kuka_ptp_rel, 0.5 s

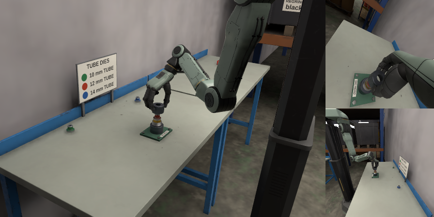R joints 37 7 105 40 -111 -81, 459 -138 147, 0 0 -100, 52 85 0, 50, tips 20 19 149, 31 89 150, 8 89 150, -13 52 68. Torso joints 828. Camera -111 955 684, 41 -82 -41, -88 -47 6

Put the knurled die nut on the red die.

PTP_REL {A1 -0.45, A2 0.68, A3 -2.97, A4 -0.33, A5 -0.07, A6 -3.91}
GRIP(35.9)
